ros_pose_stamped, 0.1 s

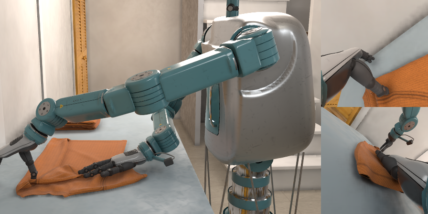R 458 122 737, 39 13 -91, 89 21 40, 28, tips 56 104 74, 27 141 100, 5 153 102. L 729 187 798, 7 1 -100, -98 -18 -7, 96, tips 16 9 122, 22 -105 124, 4 -106 125. Base. Camera 411 1287 1247, -8 -97 -22, -100 8 1
right_pose: {position: {x: 0.4580, y: 0.1220, z: 0.7366}, orientation: {x: 0.605, y: 0.769, z: 0.173, w: 0.115}}
right_gripper: {position: 0.0285}
right_thumb: {thumb_x: 0.0560, thumb_y: 0.1038, thumb_z: 0.0745}
right_index: {index_x: 0.0267, index_y: 0.1412, index_z: 0.1000}
right_middle: {middle_x: 0.0045, middle_y: 0.1534, middle_z: 0.1018}
left_pose: {position: {x: 0.7287, y: 0.1870, z: 0.7978}, orientation: {x: -0.767, y: 0.640, z: -0.023, w: 0.027}}
left_gripper: {position: 0.0960}
left_thumb: {thumb_x: 0.0160, thumb_y: 0.0090, thumb_z: 0.1219}
left_index: {index_x: 0.0215, index_y: -0.1051, index_z: 0.1245}
left_middle: {middle_x: 0.0037, middle_y: -0.1057, middle_z: 0.1254}
base: {forward: 0.0000, left: 0.0000, turn_left: 0.000}

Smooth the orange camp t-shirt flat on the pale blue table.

right_pose: {position: {x: 0.4508, y: 0.1206, z: 0.7366}, orientation: {x: 0.605, y: 0.769, z: 0.173, w: 0.115}}
right_gripper: {position: 0.0286}
right_thumb: {thumb_x: 0.0560, thumb_y: 0.1038, thumb_z: 0.0746}
right_index: {index_x: 0.0265, index_y: 0.1434, index_z: 0.0971}
right_middle: {middle_x: 0.0040, middle_y: 0.1529, middle_z: 0.1022}
left_pose: {position: {x: 0.7293, y: 0.1872, z: 0.7949}, orientation: {x: -0.767, y: 0.640, z: -0.025, w: 0.030}}
left_thumb: {thumb_x: 0.0165, thumb_y: 0.0073, thumb_z: 0.1226}
left_index: {index_x: 0.0215, index_y: -0.1054, index_z: 0.1244}
left_middle: {middle_x: 0.0037, middle_y: -0.1060, middle_z: 0.1254}
